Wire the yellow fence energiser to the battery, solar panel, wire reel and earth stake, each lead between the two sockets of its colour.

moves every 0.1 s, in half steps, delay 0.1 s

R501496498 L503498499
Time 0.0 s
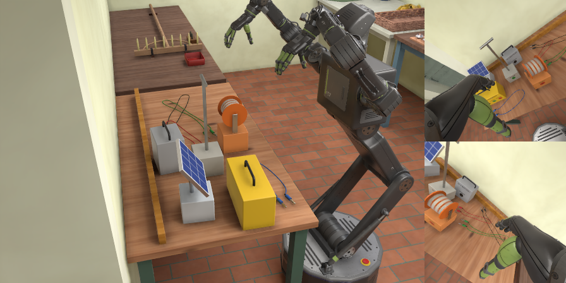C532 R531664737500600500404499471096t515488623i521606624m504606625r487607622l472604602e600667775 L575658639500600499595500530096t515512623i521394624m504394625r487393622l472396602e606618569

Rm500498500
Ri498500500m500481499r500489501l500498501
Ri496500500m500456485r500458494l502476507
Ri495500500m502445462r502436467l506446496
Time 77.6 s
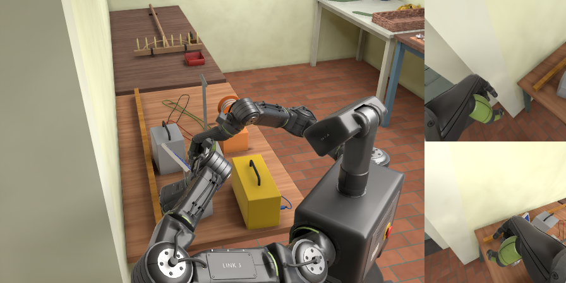C532 R484683513474589462417500556016t515525624i515568625m506543575r490540566l478539560e570676561 L471685464502597526600500495016t516475625i515431625m506456575r490460566l479461560e473644376

R504498502 L503498504
hold
hold
hold
B499499501
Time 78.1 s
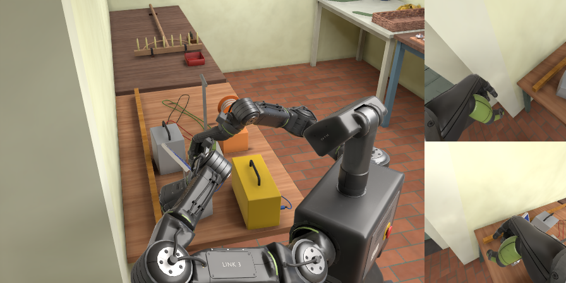C532 R484683513474588462417500556016t515525624i515568625m506543575r490540566l478539560e570676562 L471685464502597526600500495016t516475625i515431625m506456575r490460566l479461560e472644377

B496495503
B492489507
B488482510
B485476513
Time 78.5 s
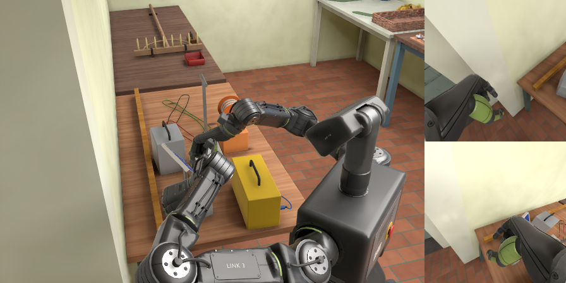C532 R486683513475589461417500555016t515525624i515568625m506543575r490540566l478539560e572676562 L474685463502597526600499497016t516475625i515431625m506456575r490460566l479461560e476644377

B481471517
B478467520
B474462523
B472457525
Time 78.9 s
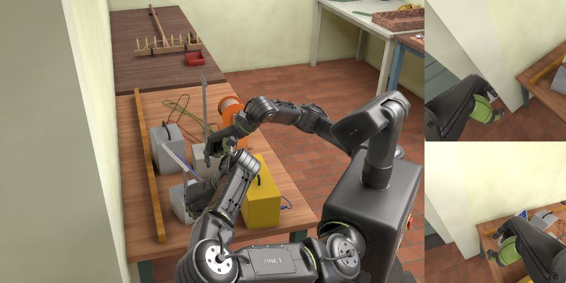C532 R498683513476588460414500551016t515525624i515568625m506543575r490540566l478539560e580676567 L489685463500597526600500502016t516475625i515431625m506456575r490460566l479461560e493644377

B469453528
B467449530
B465446531
B464444532
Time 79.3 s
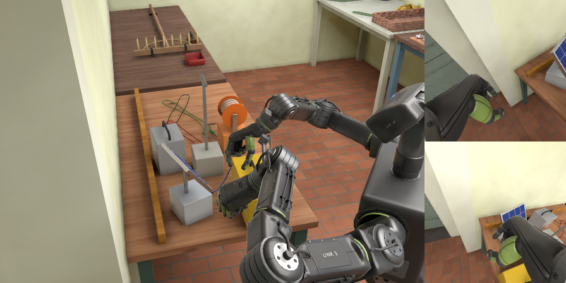C532 R516683514480589458410500543016t515525624i515568625m506543575r490540566l478539560e592676574 L511685464498597526599500510016t516475625i515431625m506456575r490460566l479461560e521644378

B463442534
B462441535
B461440535
B461440535
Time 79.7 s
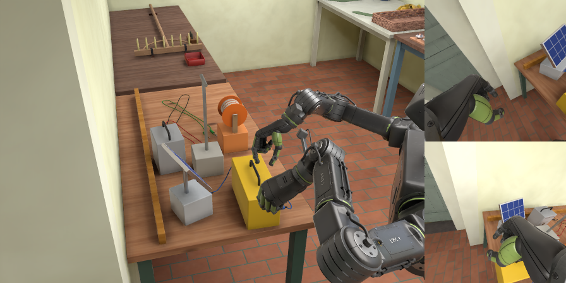C532 R537683518485589456406500533016t515525624i515568625m506543575r490540566l478539560e606676585 L538685467495597525598500521016t516475625i515431625m506456575r490460566l479461560e556644382

B462440535
B462441534
B463443533
B465446532
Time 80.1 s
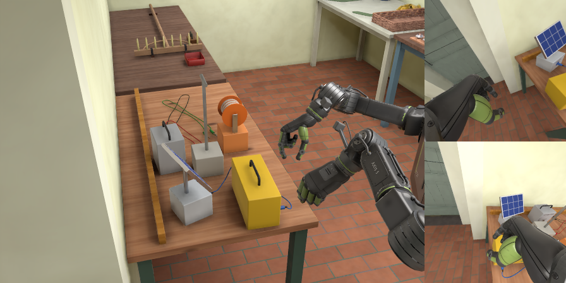C532 R559683524489588455403500523016t515525624i515568625m506543575r490540566l478539560e620676598 L564685473492597525595500531016t516475625i515431625m506456575r490460566l479461560e592644391

B467449531
B469452528
B471456526
B474461523
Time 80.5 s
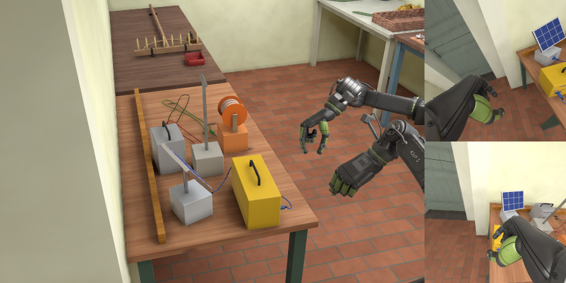C532 R576683531493588454401500514016t515525624i515568625m506543575r490540566l478539560e631676610 L586685481490597524592500539016t516475625i515431625m506456575r490460566l479461560e622644402

B477465521
B480470517
B483476514
B487482511
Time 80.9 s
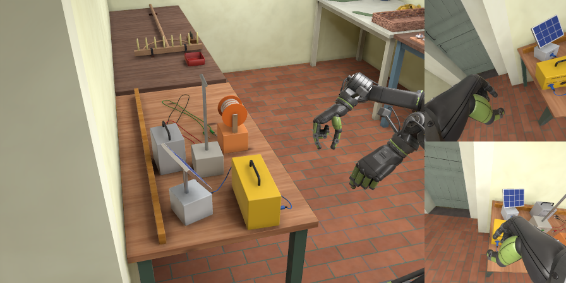C532 R588683536496588453400500508016t515525624i515568625m506543575r490540566l478539560e638676619 L601685487488597523589500545016t516475625i515431625m506456575r490460566l479461560e643644411

B492487508
B496493504
B499497502
B501496501
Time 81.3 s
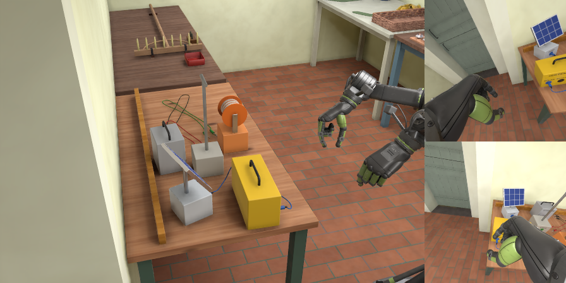C532 R591682538497588453400500506016t515525624i515568625m506543575r490540566l478539560e640676623 L605685490488597523588500547016t516475625i515431625m506456575r490460566l479461560e650644415

B502492502
B504488504
B505483506
B507478507
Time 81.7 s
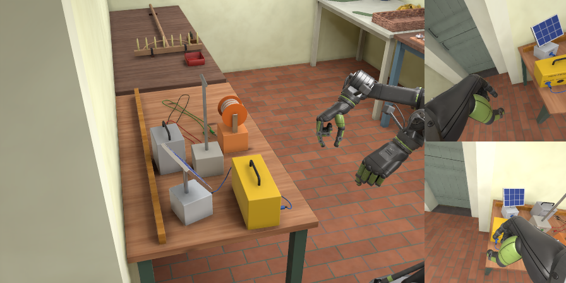C532 R590682540497589454400500505016t515525624i515568625m506543575r490540566l478539560e639676626 L605685491488597523588500548016t516475625i515431625m506456575r490460566l479461560e650644417

B508474508
B509471509
B510467510
B512463511
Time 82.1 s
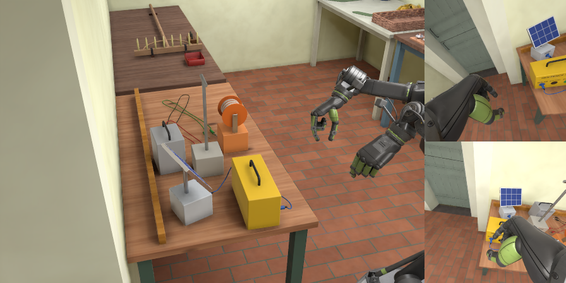C532 R587683550499588453400500503016t515525624i515568625m506543575r490540566l478539560e635676635 L603685501487597523587500550016t516475625i515431625m506456575r490460566l479461560e651644427

B514459513
B515456514
B515453515
B516449516
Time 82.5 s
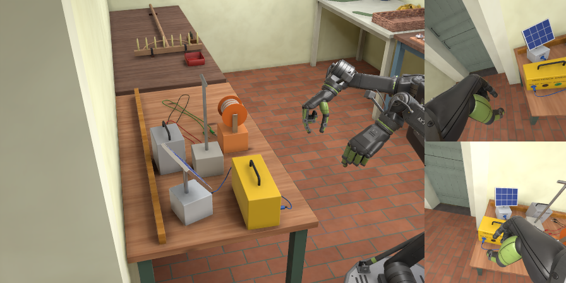C532 R583683563501589453400500499016t515525624i515568625m506543575r490540566l478539560e627676650 L600685516486597522585500553016t516475625i515431625m506456575r490460566l479461560e651644443

B518446517
B519444518
B519441518
B520438519
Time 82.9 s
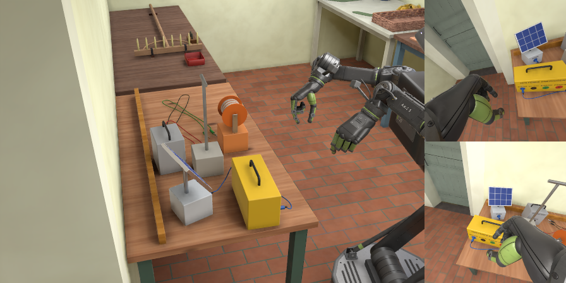C532 R576683581503589454400500493016t515525624i515568625m506543575r490540566l478539560e615676670 L596685535485597521582500558016t516475625i515431625m506456575r490460566l479461560e650644464

B521437520
B522435521
B522433521
B523432521
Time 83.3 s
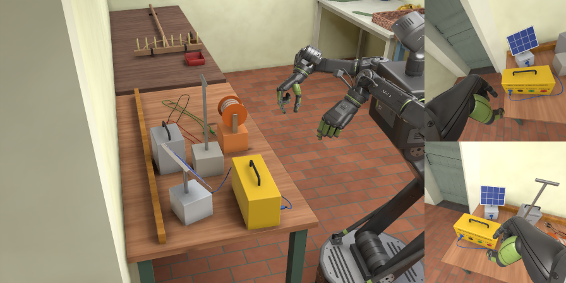C532 R567683602506589454401500487016t515525624i515568625m506543575r490540566l478539560e601676692 L590685557484597520578500563016t516475625i515431625m506456575r490460566l479461560e648644489

B523431521
B523430522
B523430522
B524430522
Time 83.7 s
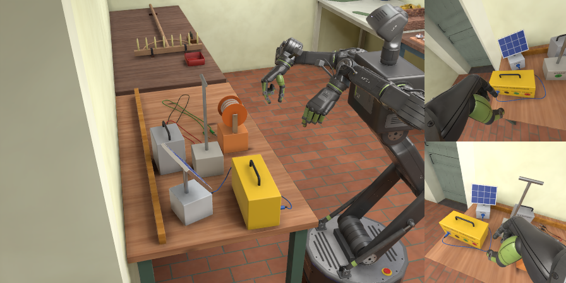C532 R553683626509588454402500480016t515525624i515568625m506543575r490540566l478539560e579676722 L580685583483597519573500568016t516475625i515431625m506456575r490460566l479461560e643644523

B524429522
B523429523
B523430522
B523432522
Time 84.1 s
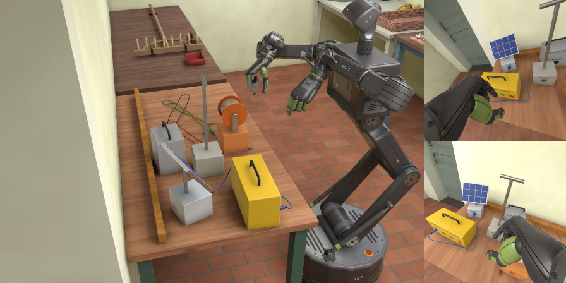C532 R542683645512588455403500474016t515525624i515568625m506543575r490540566l478539560e564676739 L570685603481597518569500573016t516475625i515431625m506456575r490460566l479461560e638644544

B523433521
B522434521
B521435520
B521437520
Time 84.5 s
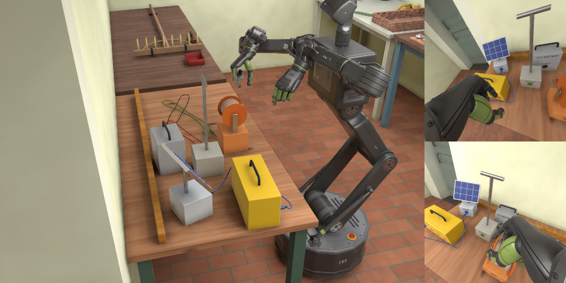C532 R528683664515588456405500468016t515525624i515568625m506543575r490540566l478539560e544676759 L559685624480597517564500577016t516475625i515431625m506456575r490460566l479461560e631644569

B520439519
B519441518
B518444518
B518447517
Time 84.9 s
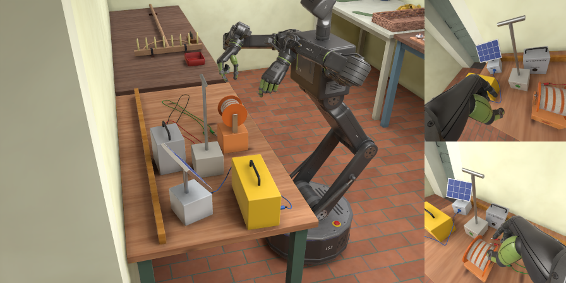C532 R514683681517588457407500462016t515525624i515568625m506543575r490540566l478539560e524676777 L548685643479597515560500580016t516475625i515431625m506456575r490460566l479461560e622644592

B517450516
B515453514
B514457514
B513460513
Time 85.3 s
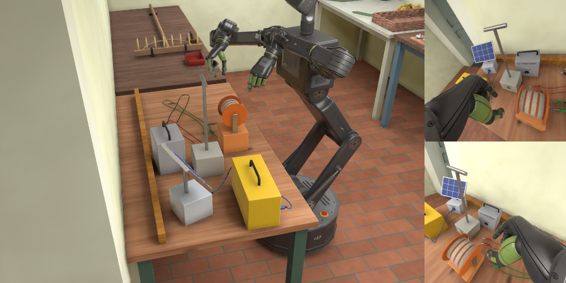C532 R502683693520588458409500458016t515525624i515568625m506543575r490540566l478539560e507676790 L538685657479597514556500583016t516475625i515431625m506456575r490460566l479461560e614644611

B512464511
B510468510
B509472509
B507476508
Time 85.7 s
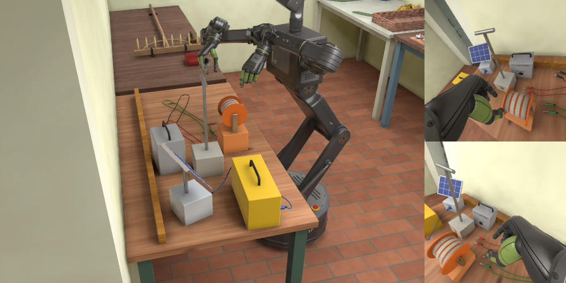C532 R494683702521588458411500455016t515525624i515568625m506543575r490540566l478539560e495676799 L531685667478597514553500585016t516475625i515431625m506456575r490460566l479461560e608644624

B506480506
B505484505
B504488503
B502493502
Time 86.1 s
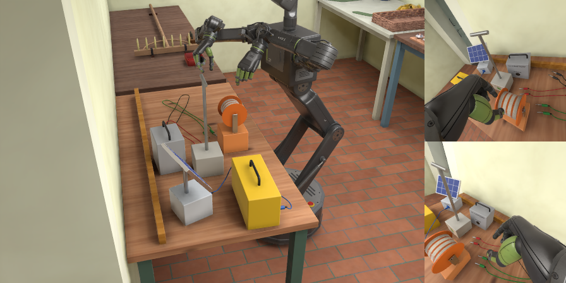C532 R489683707522588459412500453016t515525624i515568625m506543575r490540566l478539560e488676805 L527685672478597513551500586016t516475625i515431625m506456575r490460566l479461560e605644631

hold
hold
hold
hold
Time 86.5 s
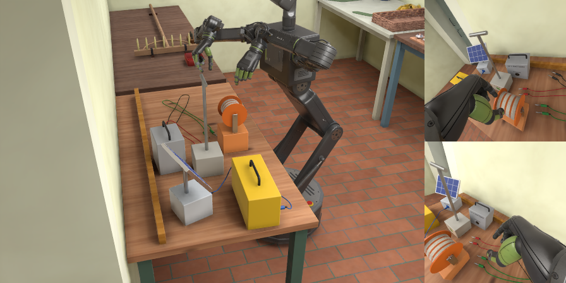C532 R489683707522588459412500453016t515525624i515568625m506543575r490540566l478539560e486676806 L526685673478597513551500586016t516475625i515431625m506456575r490460566l479461560e604644633

hold
hold
hold
hold
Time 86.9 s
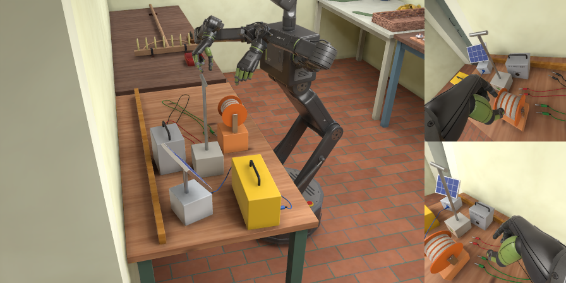C532 R489683707522588459412500453016t515525624i515568625m506543575r490540566l478539560e486676805 L526685673478597513551500586016t516475625i515431625m506456575r490460566l479461560e604644633

hold
R501516503
R501536503
R500560504
R502578505
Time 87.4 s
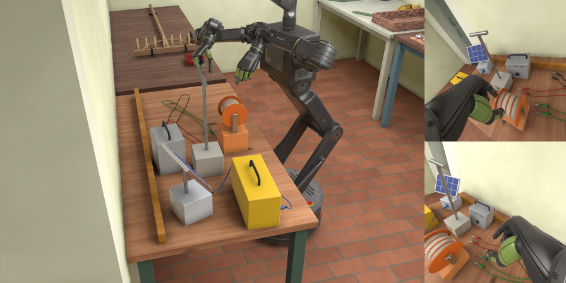C532 R489687707522589459412500453016t515525624i515568625m506543575r490540566l478539560e486678806 L526685673478597513551500586016t516475625i515431625m506456575r490460566l479461560e604644633

R502590505
R501594503t501501500
R501594503e510550520
R503594504498500499500i500499500e513548519
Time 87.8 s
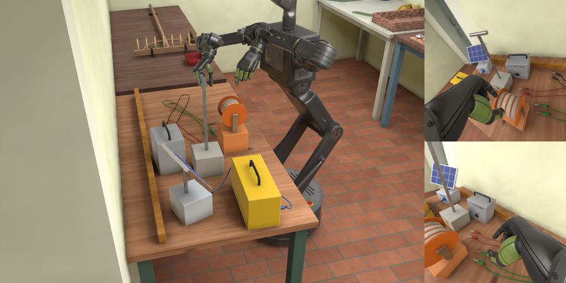C532 R488706707522589459412500453015t515525624i515568625m506543575r490540566l478539560e488690810 L526685673478597513551500586016t516475625i515431625m506456575r490460566l479461560e604644633

R500594504e516550518
R500596504t500501500
R501596503t499500500
R501594503
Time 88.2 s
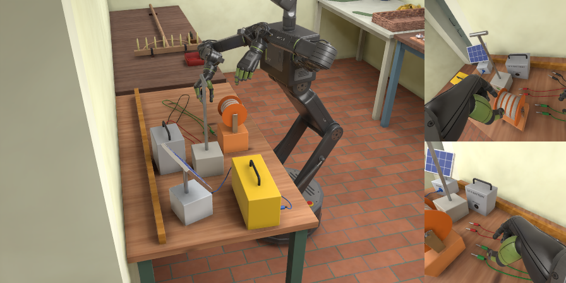C532 R488727707522588459412500453014t515526624i515567625m506543574r490540566l478539560e491701814 L526685673478597513551500586016t516475625i515431625m506456575r490460566l479461560e604644633

R502588501
R504578497e517536501
R508560493e512526494
R507538490
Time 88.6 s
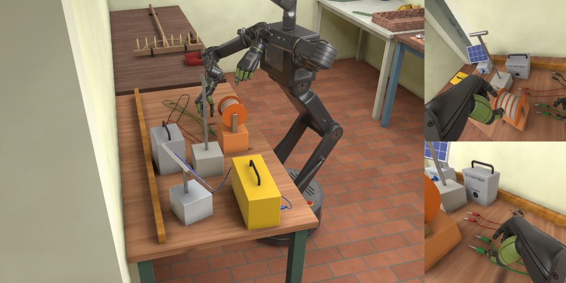C532 R488747707522588459412500453014t515526624i515567625m506543574r490540566l478539560e495711816 L526685673478597513551500586016t516475625i515431625m506456575r490460566l479461560e604644633

R505518494
hold
hold
hold
R507514494500498500500t501502500i500497500
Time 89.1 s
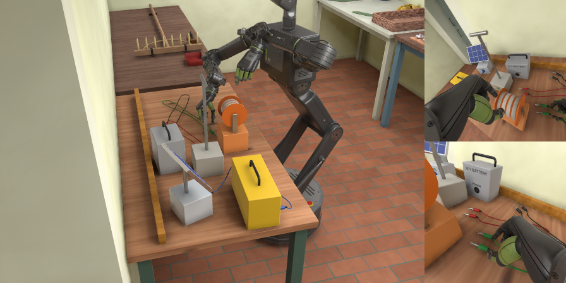C532 R489753706522588459412500453014t515526624i515567625m506543574r490540566l478539560e497713814 L526685673478597513551500586016t516475625i515431625m506456575r490460566l479461560e604644633

R515530487t501507498i501492498m500500498r500500498l501500498
R518536486t501504499i500496499m500500499r500499500l501500500
R515534487500498500500t500500501i499501500m500501500r500500501
R510530489i499504501m500500501l500500501
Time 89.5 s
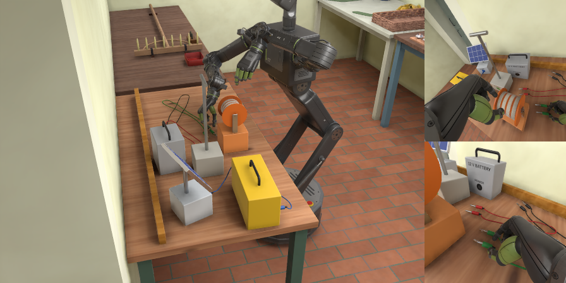C532 R491758703522588459412500452006t515531623i516562624m506543573r490540565l479539558e498717812 L526685673478597513551500586016t516475625i515431625m506456575r490460566l479461560e604644633

R506522492
R504512497t500499500
R504508502
hold
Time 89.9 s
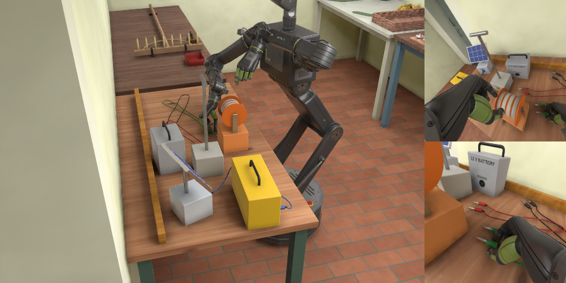C532 R493763701523588459412500452010t516529625i515565625m507543574r490540566l479539560e500719810 L526685673478597513551500586016t516475625i515431625m506456575r490460566l479461560e604644633

hold
Rt499504500i500496500
hold
hold
Rt499505500i500495500
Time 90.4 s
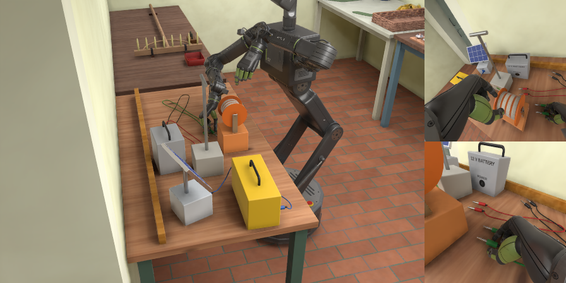C532 R493763701523588459413500452008t516530624i515563625m507543574r490540566l479539560e500719810 L526685673478597513551500586016t516475625i515431625m506456575r490460566l479461560e604644633

Rt499505500
Rt499505500i501495500
Rt499506500i501494500
Rt499503499i500499500
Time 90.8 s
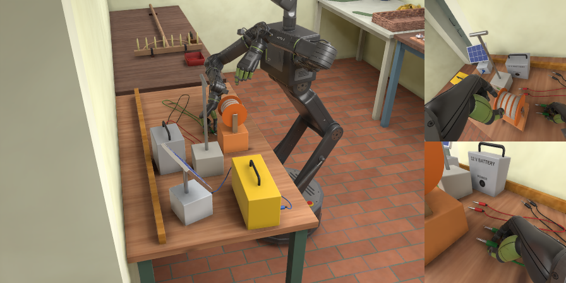C532 R493762701523588459413500452003t516533625i516559626m507543574r490540566l479539560e500719810 L526685673478597513551500586016t516475625i515431625m506456575r490460566l479461560e604644633

Rt499510497i501492497m500500499r500500499l500500499
Rt500519493i503484493m500500497r500500497l500500497
R501506503t501525490i504478490l501500497
R501494503m500500497r500500497
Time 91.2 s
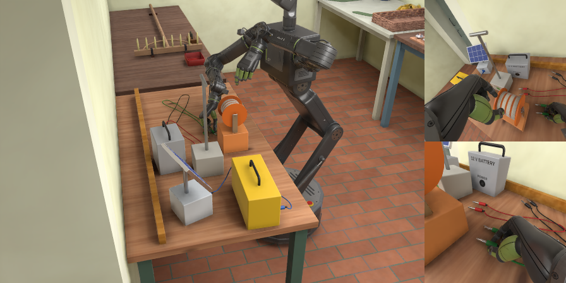C532 R493763701523588459413500451001t517534625i517557625m507543572r490540564l478539558e500719810 L526685673478597513551500586016t516475625i515431625m506456575r490460566l479461560e604644633

R501480503m500500497r500500497l501501498
R502460501t501519493i503482492m500500497l501500498e488480501
R501452503t501513496i501488496m500500497r500500497l500500498e485476499
R501456503t502510497i500490497m500500497r500500497l500500498e488480501
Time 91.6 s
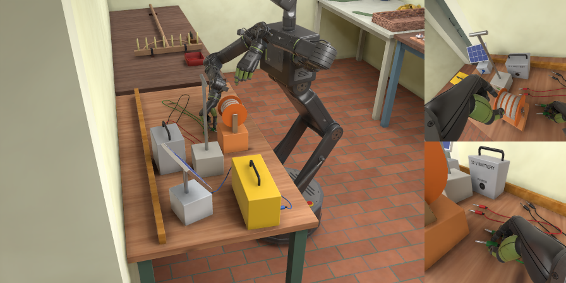C532 R493757701523588459412500452000t515535624i519557625m507543569r490540561l479540555e499717810 L526685673478597513551500586016t516475625i515431625m506456575r490460566l479461560e604644633

R503468504m500500497l500500498e491486500
R501482503t504511497m500500497r500501497l500501498
R501494503m500500497l500501498
hold
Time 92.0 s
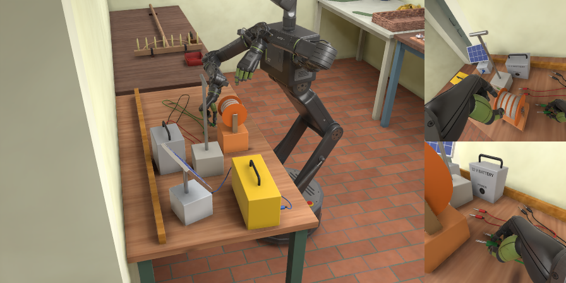C532 R493752701523588459412500452001t516535625i517558626m507544565r490541558l479540553e497714810 L526685673478597513551500586016t516475625i515431625m506456575r490460566l479461560e604644633

hold
Rm500501499r500501499l500501499
R507496503500502500500
R520490509500506500500
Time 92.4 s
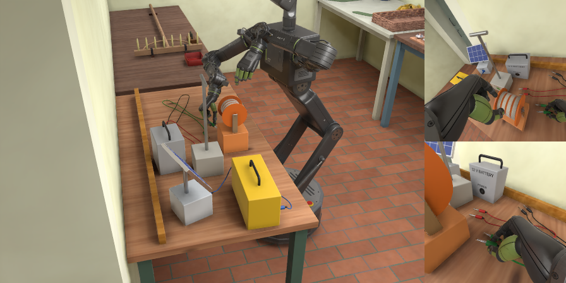C532 R493752701523589459412500452001t517535625i517558626m507544563r490541557l478541551e496714810 L526685673478597513551500586016t516475625i515431625m506456575r490460566l479461560e604644633

R537482515498510499500r499501499
R555476524499514502500
R568472530500516500500
R576468532500518500500t502513496i501487495r500501500e511516485
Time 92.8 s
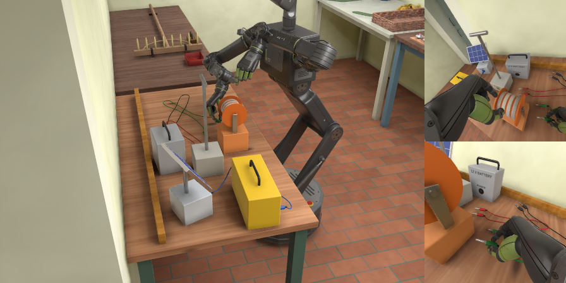C532 R502748705519588457409500460001t517535625i517558626m507545563r490542556l478542551e498716810 L526685673478597513551500586016t516475625i515431625m506456575r490460566l479461560e604644633

R578468531500520500500t503515495i502485494e510516474
R573470528500518500500t503518494i502483493e512518466
R561476525500516500500t503520492i503482492e512520466
R546480520500512500500t502522491i503480491
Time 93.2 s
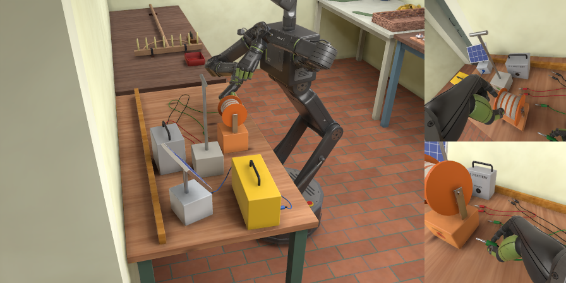C532 R517742711513588454404500473001t517535625i516557625m507545563r490543556l478542551e501720806 L526685673478597513551500586016t516475625i515431625m506456575r490460566l479461560e604644633

R529488514t503523491i504479491
R514494507501502498500t502520493i503481492
Rt502513496i500487495
Rt501509497i499490496
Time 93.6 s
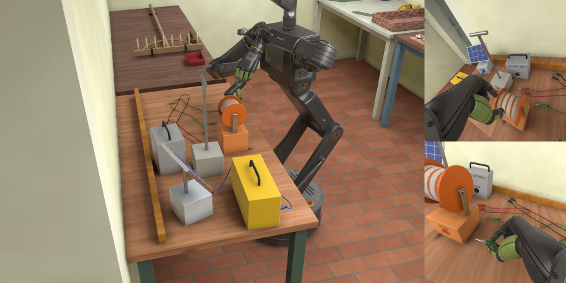C532 R523740713511588454403500477000t517536624i520557626m507545563r490543556l478542551e502723802 L526685673478597513551500586016t516475625i515431625m506456575r490460566l479461560e604644633

Rt502510497i497489496
Ri500490496
B499502498
B498508494
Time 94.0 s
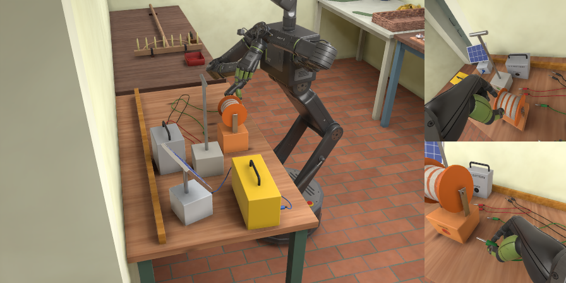C532 R523740713511588454403500477001t518535625i516557625m507545563r490543556l478542551e502723801 L526685673478597513551500586016t516475625i515431625m506456575r490460566l479461560e604644633

B496514488
B495520482
B493526477
B492533472
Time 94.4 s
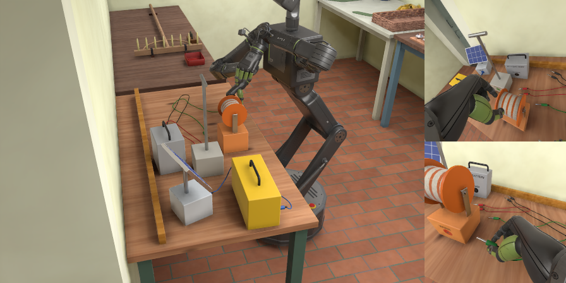C532 R525740711509588453402500481001t518535625i516557625m507545563r490543556l478542551e507723800 L527685671479597514555500584016t516475625i515431625m506456575r490460566l479461560e603644628

B491538468
B490542464
B488547460
B488551456
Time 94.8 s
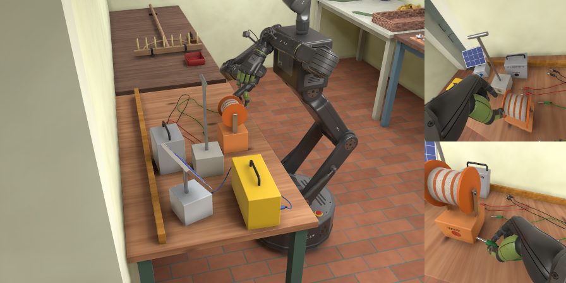C532 R531740705504588453400500491001t518535625i516557625m507545563r490543556l478542551e522723796 L529685664480597516563500578016t516475625i515431625m506456575r490460566l479461560e600644615

B487555452
B487558450
B486561448
B486562446
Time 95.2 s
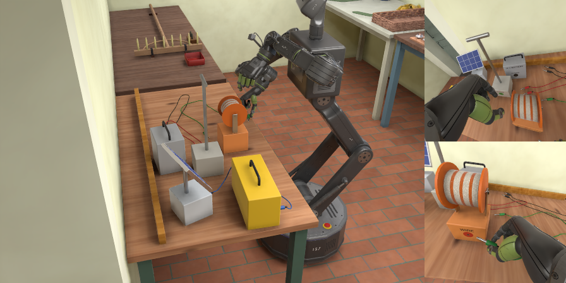C532 R539740694497588453400500506001t518535625i516557625m507545563r490543556l478542551e542723786 L530685655483597519574500568016t516475625i515431625m506456575r490460566l479461560e594644597

B486563445
B486564445
B485565445
B485564445
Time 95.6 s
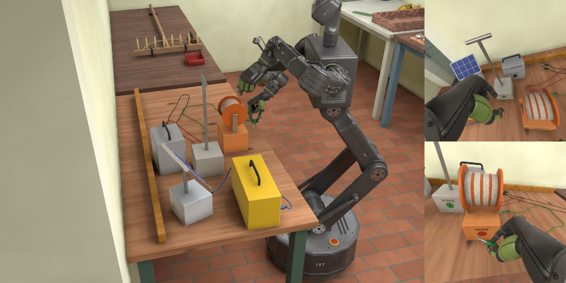C532 R545740682489588454403500523001t518535625i516557625m507545563r490543556l478542551e563723772 L530685644486597522584500554016t516475625i515431625m506456575r490460566l479461560e583644576

B486563446
B487561448
Rt500511497 B487558450
B487554452
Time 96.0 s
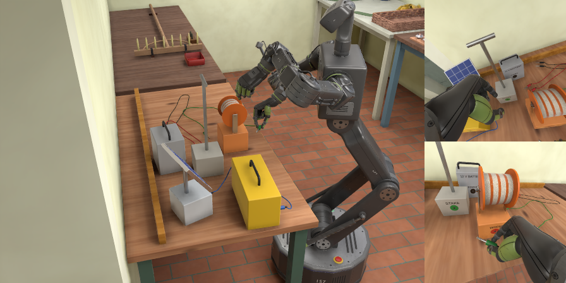C532 R549740668482588456408500538001t518535625i516557625m507545563r490543556l478542551e582723754 L529685633490597524592500540016t516475625i515431625m506456575r490460566l479461560e570644558

B488551455
B489547459
B490543464
B490538468
